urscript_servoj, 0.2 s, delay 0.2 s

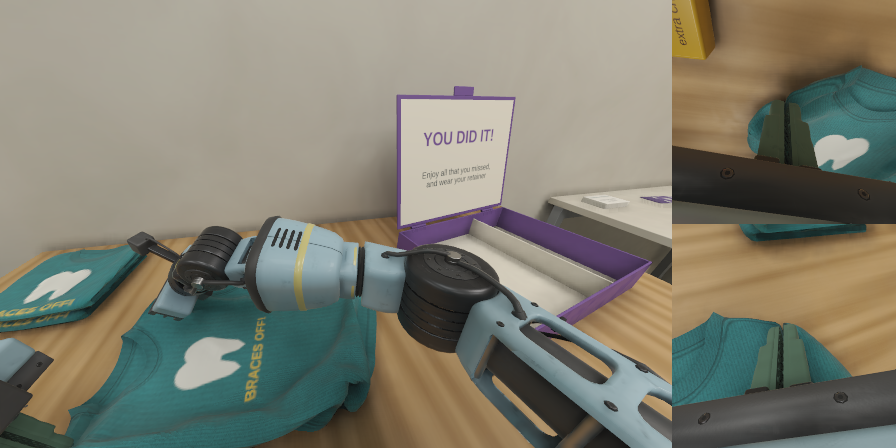R joints 125 -7 -88 65 -108 42 -8, 626 236 54, 40 66 -63, 91 -21 36, 3. L joints 136 71 -87 131 -75 85 148, 405 259 55, 4 -23 -97, 100 -5 5, 3. Torso joints 252. Base. Head -12 28. Camera 249 -19 380, 86 -18 -47, -21 -98 0
servoj([2.1735, -0.1136, -1.5324, 1.1416, -1.8850, 0.7374, -0.1381]) # right
rq_move(249) # right
servoj([2.3753, 1.2444, -1.5107, 2.2943, -1.3048, 1.4768, 2.5801]) # left
rq_move(249) # left
set_torso([0.252])
set_base([0.000, 0.000, 0.0000])
set_head([-0.2082, 0.4889])

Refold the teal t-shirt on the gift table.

servoj([2.1588, -0.1451, -1.5396, 1.1046, -1.8899, 0.7276, -0.1430]) # right
rq_move(253) # right
servoj([2.3588, 1.2590, -1.5229, 2.2991, -1.3350, 1.4862, 2.5665]) # left
rq_move(255) # left
set_base([0.000, 0.000, 0.0001])
